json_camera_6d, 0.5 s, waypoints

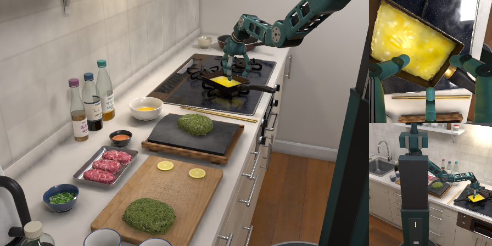R 214 -215 1681, 1 89 46, 58 37 -73, 78, tips 0 -49 153, 40 23 152, -41 24 153. Base. Camera 681, 0 -89 -45
{"arm": {"position": [0.214, -0.215, 1.681], "rotation": [0.818, -0.266, 0.510, 0.576, 0.370, -0.729], "gripper": 0.078, "thumb": [0.000, -0.049, 0.153], "index": [0.040, 0.023, 0.152], "middle": [-0.041, 0.024, 0.153]}, "base": [0.000, 0.000, 0.000]}

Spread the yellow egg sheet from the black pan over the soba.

{"arm": {"position": [0.214, -0.172, 1.703], "rotation": [0.818, -0.266, 0.510, 0.575, 0.372, -0.729], "gripper": 0.073, "thumb": [0.000, -0.045, 0.153], "index": [0.038, 0.022, 0.152], "middle": [-0.039, 0.023, 0.152]}, "base": [0.000, 0.000, 0.000]}
